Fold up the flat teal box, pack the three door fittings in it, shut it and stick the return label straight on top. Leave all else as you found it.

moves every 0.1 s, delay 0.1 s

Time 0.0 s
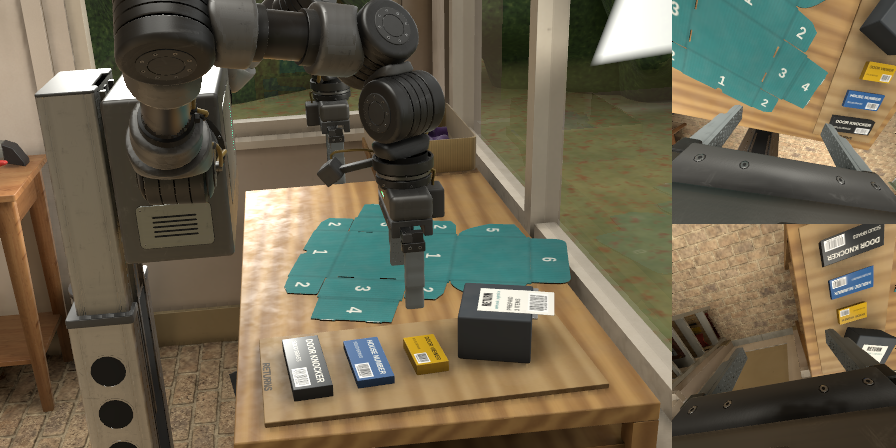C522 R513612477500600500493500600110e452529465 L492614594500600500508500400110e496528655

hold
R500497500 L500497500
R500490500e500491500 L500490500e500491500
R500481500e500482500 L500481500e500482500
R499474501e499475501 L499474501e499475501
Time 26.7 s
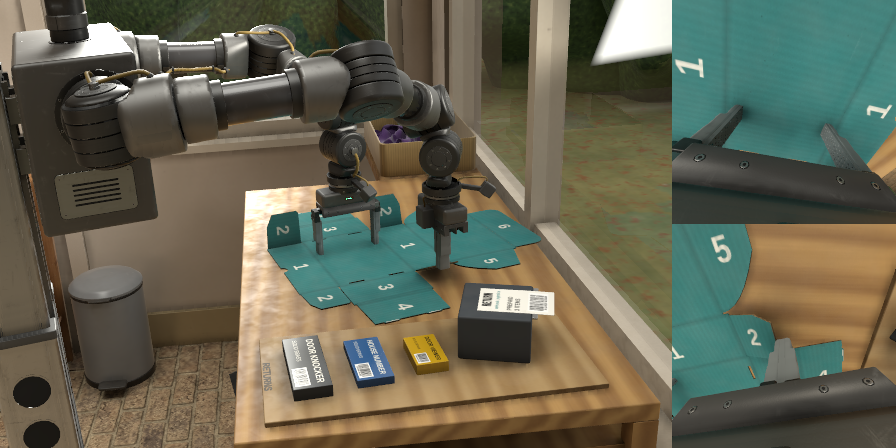C522 R538662601500600499532499405000e506565557 L495672645500600501406500467110e461579688

R487489540509499503500
R486500544515499506500
R487511541518500507500
R490514537518500507500
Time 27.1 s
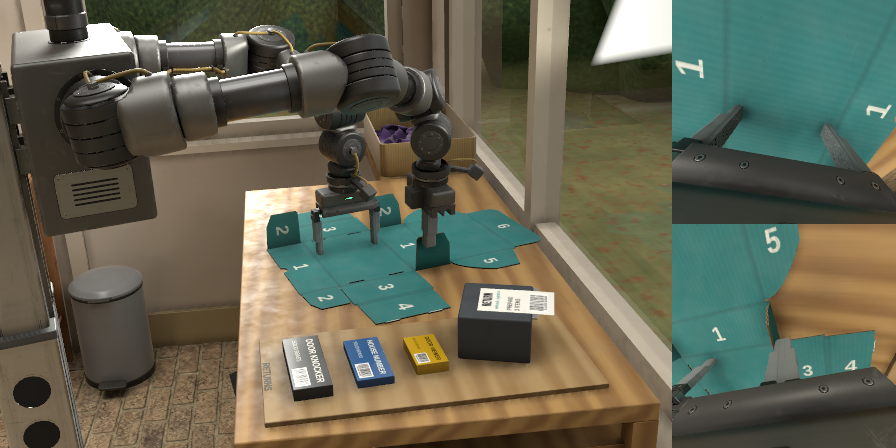C522 R533659615496599512533512406000e505565558 L495672645500600500406500467110e461579687

R490520533514500505500
R490526531510500504500
R494527522
R497520512
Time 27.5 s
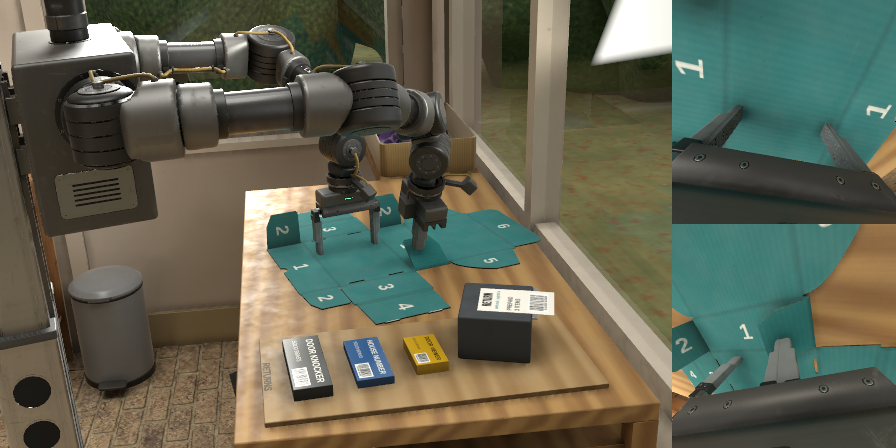C522 R528668628490595529531530410000e506576559 L495672645500600500406500467110e461579688

R501488502499500499500
R502455495496500498500
R498442478492500497500e502448485
R490455458488500497500
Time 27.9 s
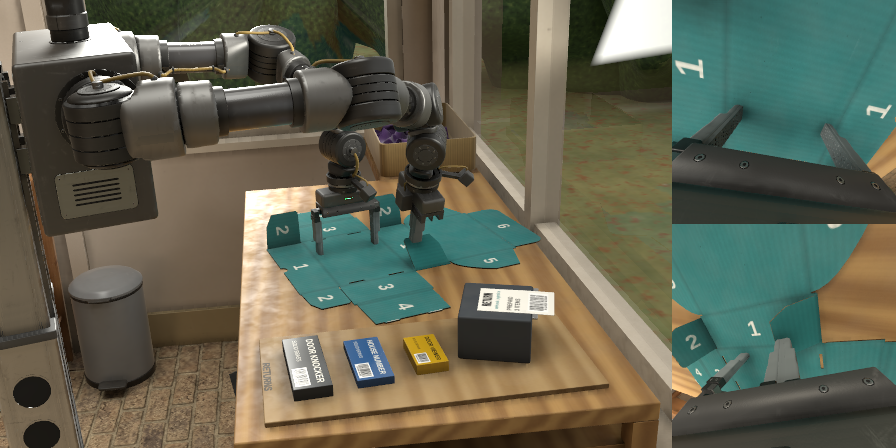C522 R528656626492597524532525409000e506567557 L495672645500600500406500467110e461579688

R483477439485500496500
R477496430484500495500
R469513431486500496500
R461522437489500497500
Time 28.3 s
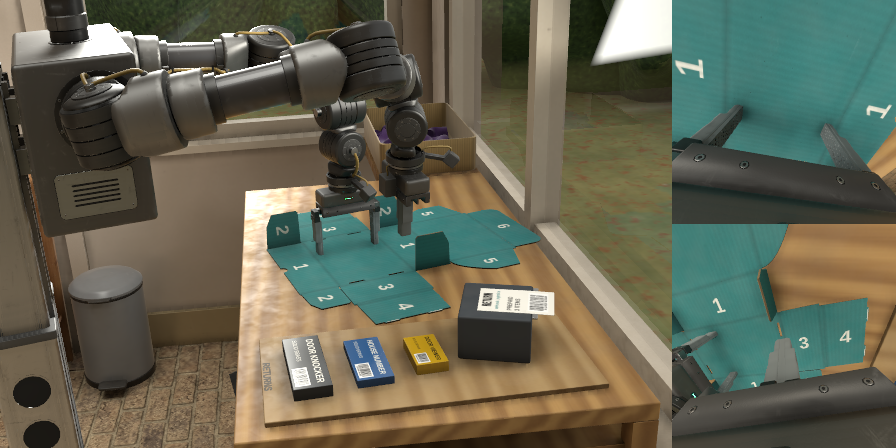C522 R520651605498600508533508406000e506558547 L495672645500600500406500467110e461579688

R453530447493500499500e503510467
R448536455e503518471
R446539461e502525478
R449537465e502527480
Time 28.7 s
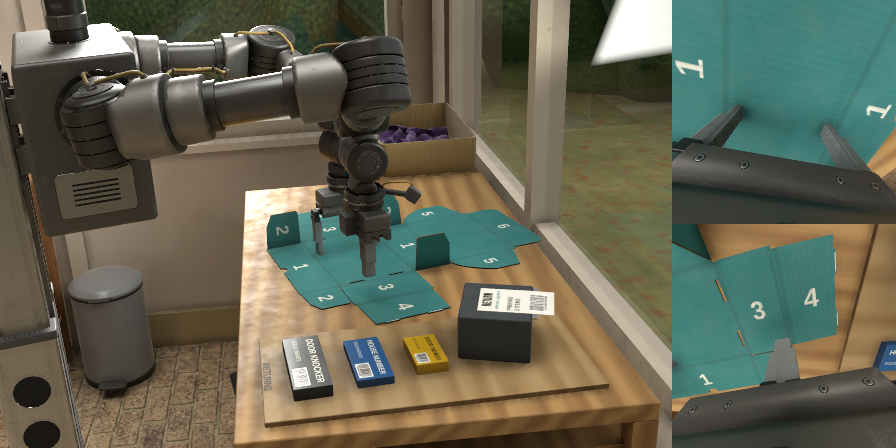C522 R499664583501600500533500406000e508564532 L495672645500600500406500467110e461579688

R466525476
hold
hold
R502501501
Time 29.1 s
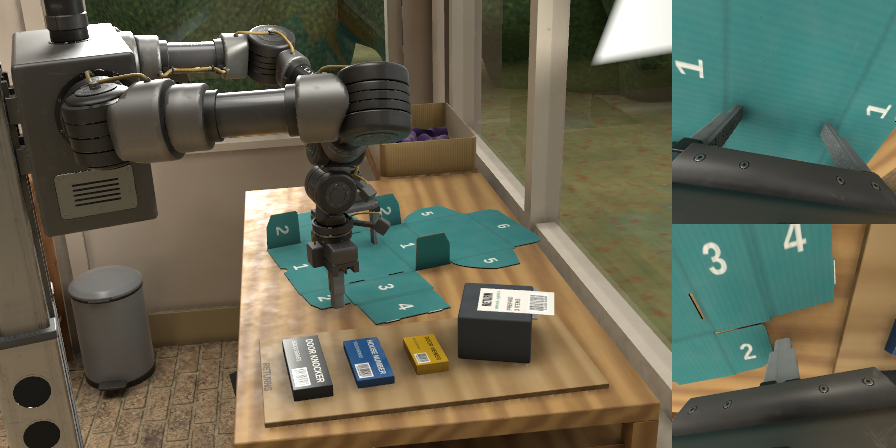C522 R490670577500600500533500406000e508569529 L495672645500600501406500467110e461579688

hold
hold
hold
R504502500
hold
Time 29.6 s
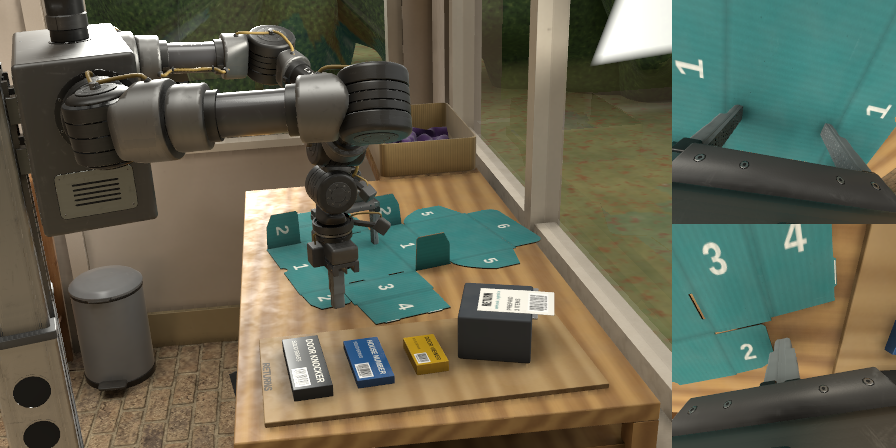C522 R490670577500600500533500406000e508569529 L495672645500600500406500467110e461579688

hold
hold
R503507502
R503512504
R502511506500499500500
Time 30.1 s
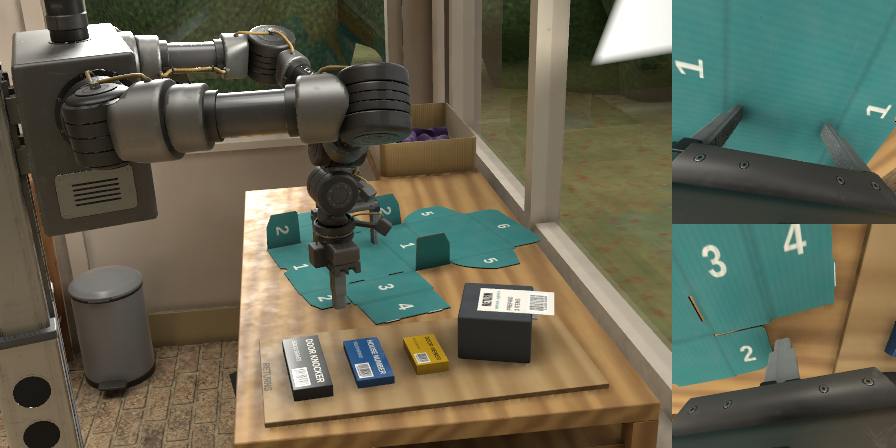C522 R491671577500600500533500406000e508569529 L495672645500600500406500467110e461579688

R500505508
R498503510
R498502511
R499499510
